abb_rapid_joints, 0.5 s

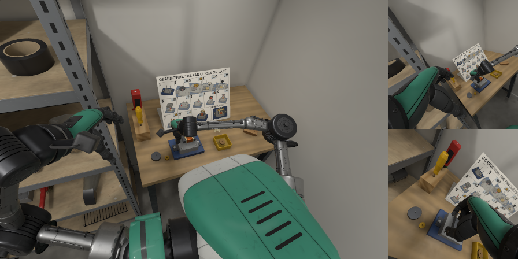R joints 120 20 -94 106 73 -81 82, 484 59 144, -1 0 -100, 99 12 -1, 19, tips 15 23 124, 15 71 126, 6 43 74, -10 40 66, -22 39 59. L joints 121 70 -28 111 114 -111 52, 277 253 457, 14 -37 -92, -96 17 -21, 90, tips 15 6 125, 21 -99 125, 4 -100 125, -12 -100 122, -28 -99 105. Torso joints 211. Base. Camera -21 163 850, 59 -22 -77, -22 -97 11
T_ROB_R: MoveAbsJ [119.8,19.9,-94.1,105.6,73.1,-81.1,81.6], vmax, fine, tool0;
T_ROB_R: g_MoveTo 19.1;
T_ROB_R: Set_thumb [15.2,23.0,124.1];
T_ROB_R: Set_index [15.1,71.0,125.7];
T_ROB_R: Set_middle [6.1,43.2,73.8];
T_ROB_R: Set_ring [-10.3,40.2,65.6];
T_ROB_R: Set_little [-21.6,39.3,59.3];
T_ROB_L: MoveAbsJ [120.5,70.5,-28.0,111.4,114.3,-110.7,52.4], vmax, fine, tool0;
T_ROB_L: g_MoveTo 90.0;
T_ROB_L: Set_thumb [15.1,5.6,124.8];
T_ROB_L: Set_index [20.8,-99.2,125.3];
T_ROB_L: Set_middle [4.0,-99.6,125.5];
T_ROB_L: Set_ring [-12.5,-100.1,121.7];
T_ROB_L: Set_little [-27.7,-99.0,105.2];
Set_torso [210.7];
Set_base [0.0,0.0,0.0];

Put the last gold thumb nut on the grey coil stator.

T_ROB_R: MoveAbsJ [114.5,11.8,-100.2,105.9,65.3,-78.6,92.4], vmax, fine, tool0;
T_ROB_R: g_MoveTo 19.2;
T_ROB_R: Set_thumb [15.4,22.9,124.2];
T_ROB_R: Set_index [14.4,70.5,125.1];
T_ROB_R: Set_middle [5.7,43.7,73.4];
T_ROB_R: Set_ring [-10.4,40.2,65.7];
T_ROB_R: Set_little [-21.3,39.2,58.9];
T_ROB_L: MoveAbsJ [120.3,70.6,-28.0,111.5,114.3,-110.6,52.4], vmax, fine, tool0;
T_ROB_L: g_MoveTo 90.3;
T_ROB_L: Set_thumb [15.1,5.5,124.8];
T_ROB_L: Set_middle [3.9,-100.4,125.1];
T_ROB_L: Set_ring [-12.5,-99.5,121.8];
T_ROB_L: Set_little [-27.9,-99.7,105.1];
Set_base [0.0,-0.1,0.0];
